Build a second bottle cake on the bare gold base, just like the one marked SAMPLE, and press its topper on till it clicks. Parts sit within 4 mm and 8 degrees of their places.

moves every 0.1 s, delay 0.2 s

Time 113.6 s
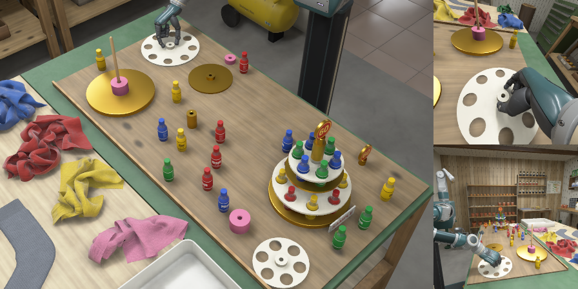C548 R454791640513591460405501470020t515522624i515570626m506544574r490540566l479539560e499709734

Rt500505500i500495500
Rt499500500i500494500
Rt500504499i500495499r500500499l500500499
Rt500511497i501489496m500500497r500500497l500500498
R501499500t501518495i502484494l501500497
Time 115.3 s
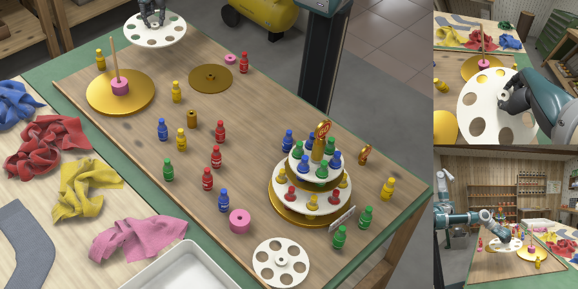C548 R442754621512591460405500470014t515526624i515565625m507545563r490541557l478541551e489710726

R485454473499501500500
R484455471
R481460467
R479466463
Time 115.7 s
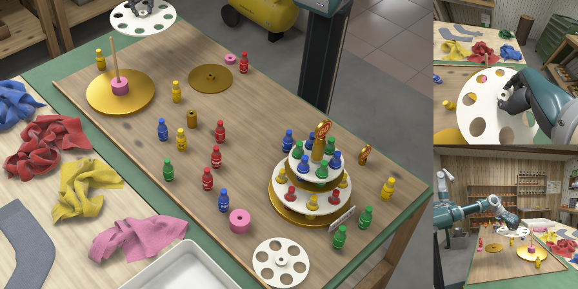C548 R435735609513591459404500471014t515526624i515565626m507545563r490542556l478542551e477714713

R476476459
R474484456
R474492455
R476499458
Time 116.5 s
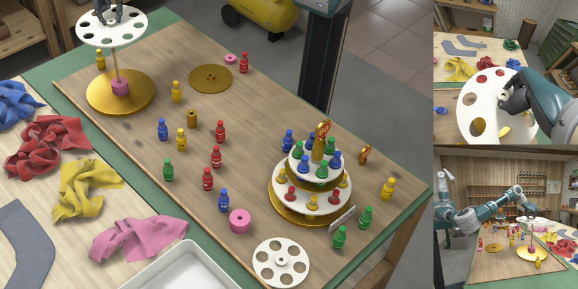C548 R417727578513591460404501471014t515526624i515565626m507545563r490542556l478542551e463717676

hold
R502502500
hold
R502499500
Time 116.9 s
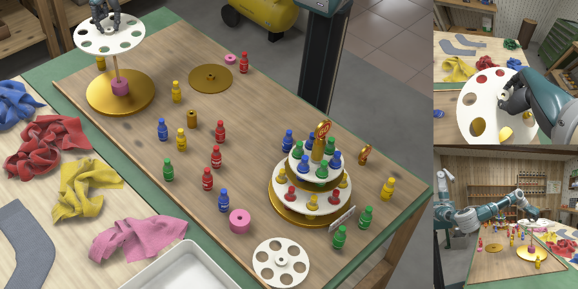C548 R416731577512591459404500471014t515526624i515565626m507545563r490542556l478542551e463715677

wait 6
R502498501
hold
hold
R502499500
hold
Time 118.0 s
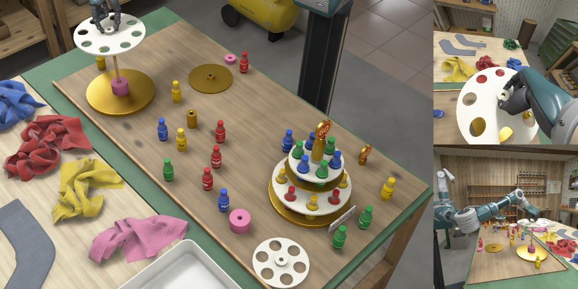C548 R416731577512591459404500471014t515526624i515565626m507545563r490542556l478542551e463715677

R503500499501500500500
R503501499
R502502499
R502503500
R502504500
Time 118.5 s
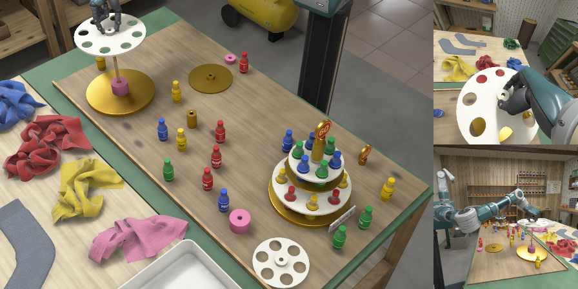C548 R416731577512591460404500471014t515526624i515565626m507545563r490542556l478542551e463715677

R502506500
R502510500
R502515501
R502522501500501500500
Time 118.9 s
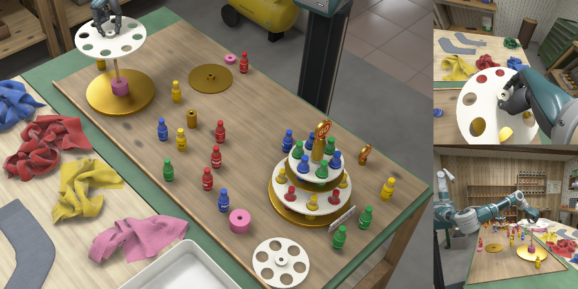C548 R416734577512591460404500471014t515526624i515565626m507545563r490542556l478542551e463716677

R501527500
R502534500
R502539500
R502543500
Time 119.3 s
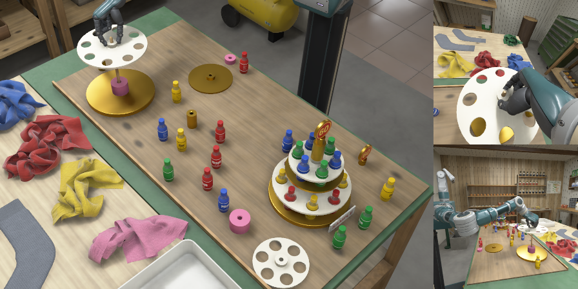C548 R416744577512591460404500472014t515526624i515565626m507545563r490542556l478542551e464719679

R501545500
R502544500
R502540500
R502532500
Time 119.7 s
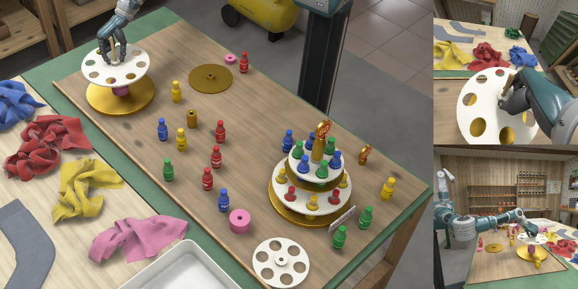C548 R416765577512591460404500472014t515526624i515565626m507545563r490542556l478542551e465725681

R502525500
R502517500
R502512500t502513497i502486496r500501500
Rt501504499i501495499
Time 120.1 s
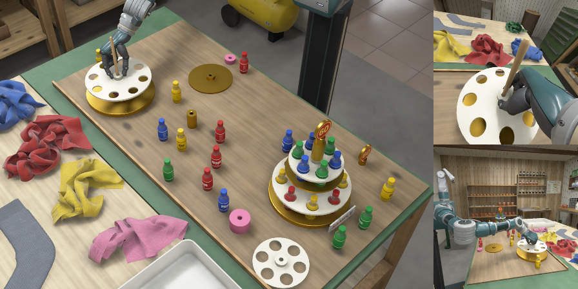C548 R416776577512591460404500472014t515526624i515565626m507545563r490542556l478542551e465729681

Rt500499500i500501500r500499500
Rt500499500i500501500r500499500
R501499499t500498500i500501500
Rt500497500i500502500
R501499500t500494500i500506500m500499502r500500501l500499501
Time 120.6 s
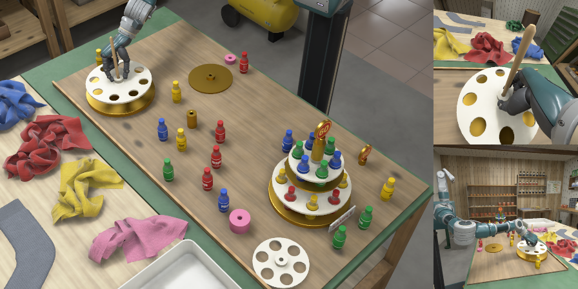C548 R417778577512591460404500472017t515525624i515568626m507545563r490542556l478542551e465729681

Rt500489500i500512499m500499505r500498503l500500503
Rt500491500m500500506r500499506l501498505
Rt500497500i500504500m500500506l500499503
R501497501t500501500m500500506r500500503l501498503
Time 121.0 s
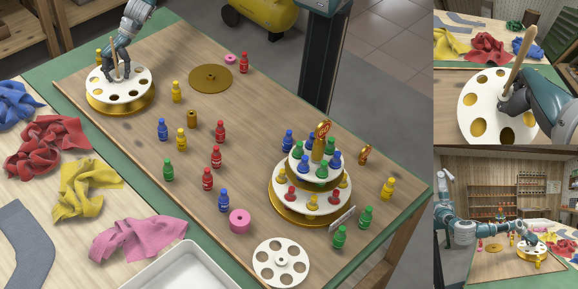C548 R416778577512591460404500472029t515516624i515576625m507544566r491540559l478541553e465729681

R501493502m500499505r500500502l501499503
R498488507i500499500r500500502
R492483516r500500502l500500502
R486480525501501501500r500500502
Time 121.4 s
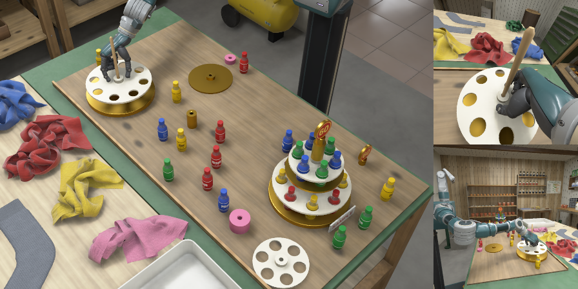C548 R416776577512591460404500472030t515516624i515578626m507544573r491540563l479539558e465728682

R481479534505503502500l500500501
R479480539508505502500t500504500i499495500
R477480540510506502500t500505500
R477482539511507502500i500495500
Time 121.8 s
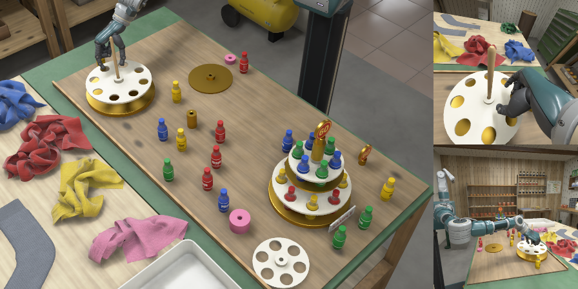C548 R409769589509593464403500475030t515516624i515577626m507543574r491540566l479539559e466724688

R479488537511507502500t500504500i500496500
R482497533510506502500t500501500
R487509524507504501500t501507499i501492499m500500499r499500499l500500499
R493515515505503501500t500502500i500499500m499500500r499500500l500500501
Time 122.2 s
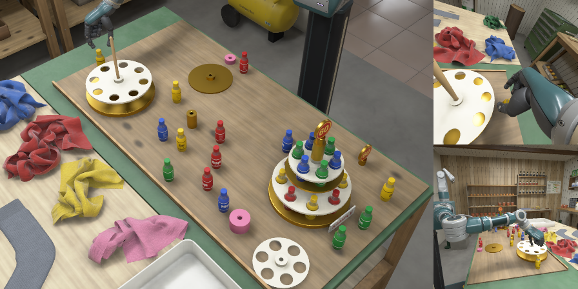C548 R399763605504597477401500484021t515521624i515571626m507543574r491540566l479539559e467721691

R498514506l500500501
R501509502m500500501r500500501
hold
Ri500501500
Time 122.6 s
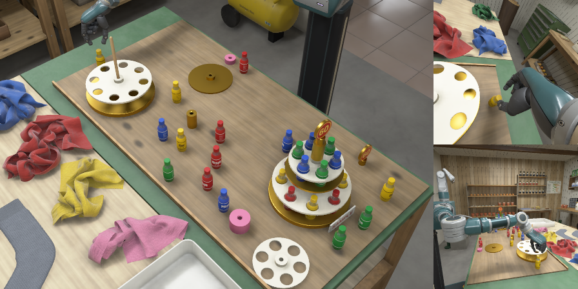C548 R396768611502599483401500487017t515524624i515569626m506543574r490540566l479539560e467722691

Rl500500499
hold
R501499500
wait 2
R502502499
R502505499
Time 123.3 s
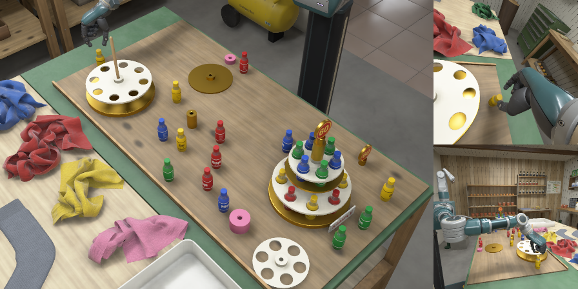C548 R395769611502599483401500487018t515524624i515570626m506543574r490540566l478539559e467722691

R502508500
R501510500t500503500i500497500
R502511500t500505500i500494500
R502510500t500505500e499499498
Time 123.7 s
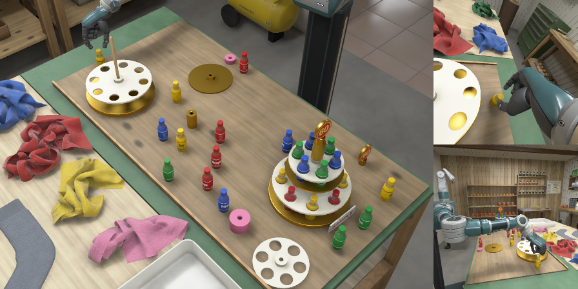C548 R396772611502599483401500487017t515524624i515570626m506543574r490540566l478539559e467723691

R502507500t500504500i500494500
R501503500t500504500i501494500
R501502500t500504500i501494500
Rt500504500i501494500
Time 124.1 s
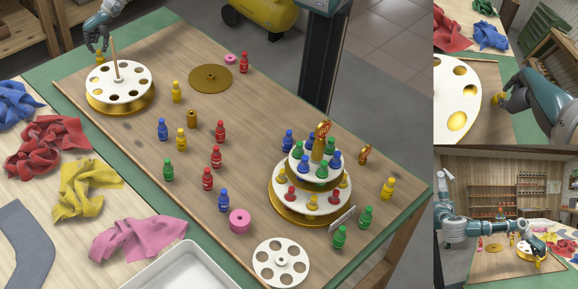C548 R396776611502599483401500487009t515529624i515563626m506543574r490540566l478539559e467723691

Rt500502499i500496499
Rt500506498i500493497m500500497r500500498l501500498
R502500500r500500497
Rt500509498i501493498m500500497r500500497l501500497
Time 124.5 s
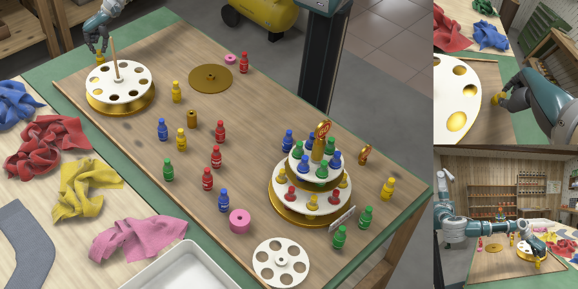C548 R395776611502599483401500487006t515531624i516559626m507543574r490540566l479539559e467723691

R502498500m500500497r500500497
R502494500t501508498m500500497r500500497l500500498
R503488499i501492498m500500497r500500497l500501498
R506476497
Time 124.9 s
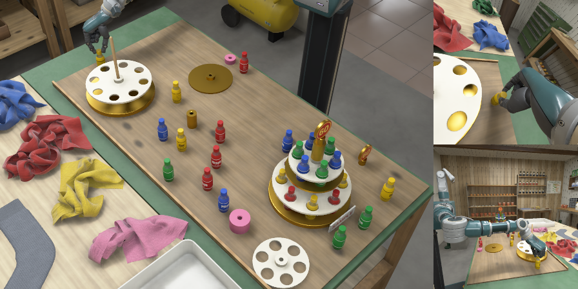C548 R396776611502599483401500487005t515532624i516560626m507544570r490540562l479539556e467723691

R510466495m500500497r500501498l500501498
R516459492
R521459488
R529466483t500507498r500501499
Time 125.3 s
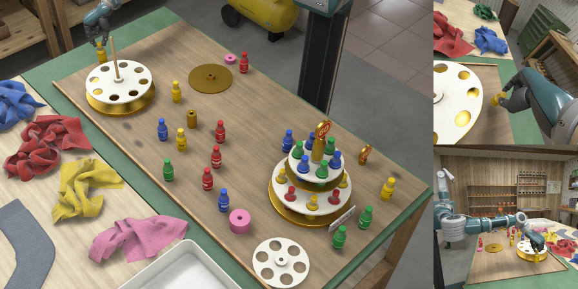C548 R398766609502598483401500487005t515532624i516560626m507544567r490540559l478540554e467721691

R534475479
R534484479
R529492482
R521505488
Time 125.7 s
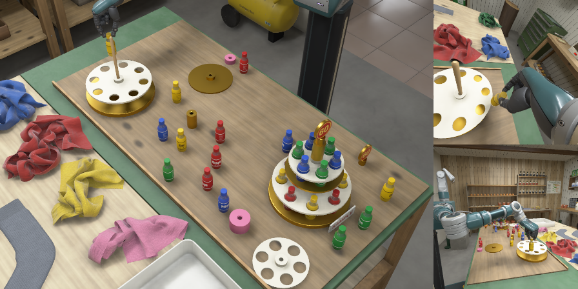C548 R412753601502599483401499487005t515531624i516559626m507544566r490541558l478540553e466718689

R513516493
R507517497
R503512499
hold
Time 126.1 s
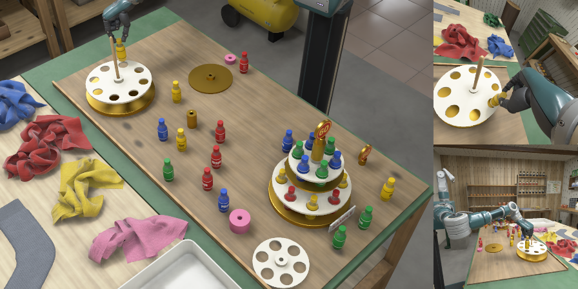C548 R418757597502599483401500487005t515531624i516559626m507544566r490542558l478540553e466720688

hold
hold
hold
hold
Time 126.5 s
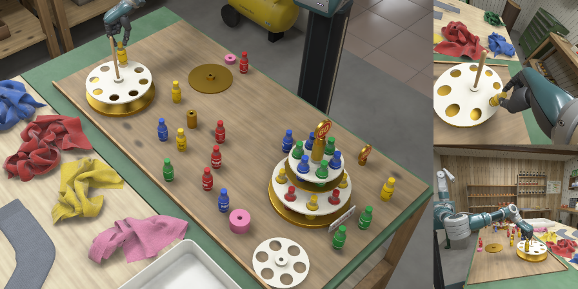C548 R418759597502599483401500487005t515531624i516559626m507544566r490542558l478540553e466720688

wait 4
R501500500
R500500499
R500501499
R501502499
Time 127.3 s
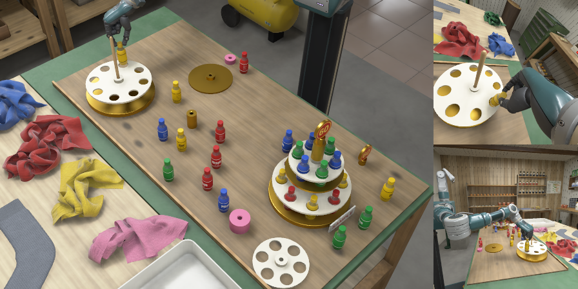C548 R417759597502599483401500487005t515531624i516559626m507544566r490542558l478540553e466720688

R502503500
R502503500t501507499m500501499l500501500
R501504500
R501504500
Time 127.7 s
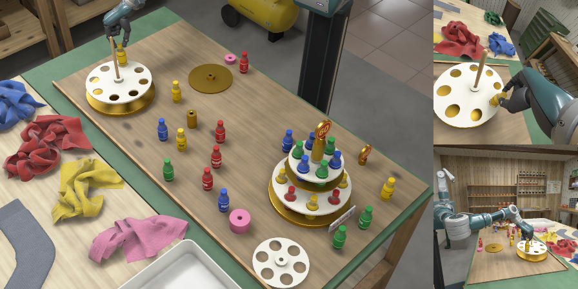C548 R417760597502599483401500487006t515531624i516559626m507544566r490542558l478541553e466721688

R502505500
R502504500
R501504501
R501504501
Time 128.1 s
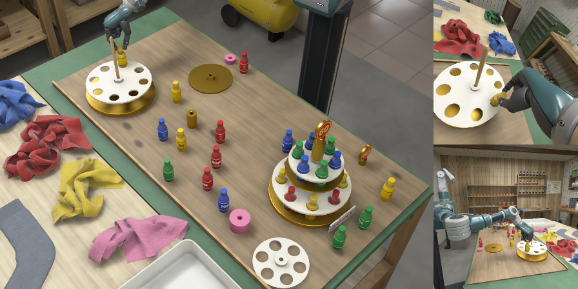C548 R417763597502599483401500487006t515531625i516559626m507545565r490542558l478541553e466721688

R502505501
R502505500
R502505500499500501500
R502505500
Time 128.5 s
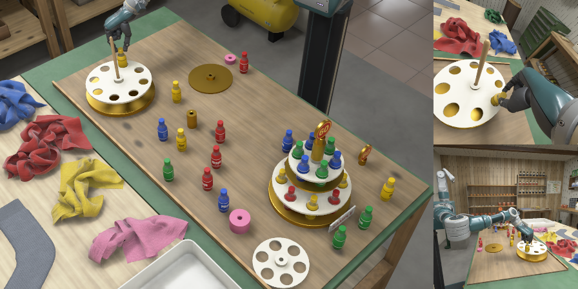C548 R417765597502599483401500487006t515531625i516559626m507545565r490542558l478541553e466722688

R502504500
R501504500
R501505500
R502505501
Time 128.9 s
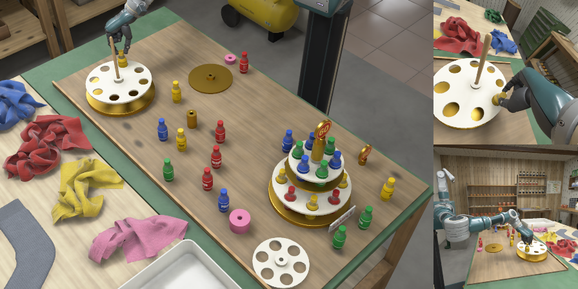C548 R418767597501598482401499487006t515531625i516559626m507545565r490542558l478541553e466722689

R502505500
R502505500
R501505500
R501504500
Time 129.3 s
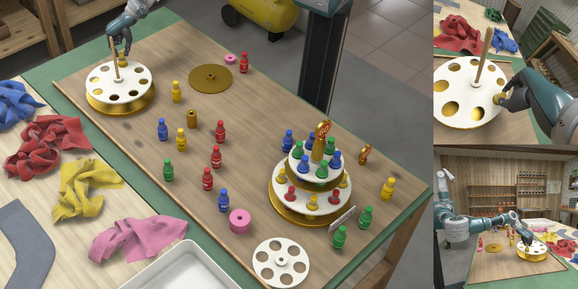C548 R418770597501598482401499487006t515531625i516559626m507545565r490542558l478541553e467723689

R501503500t501504499i501496499
R502502500t501500500i500499500
Rt500499500i500501500
Rt500498500i500502500
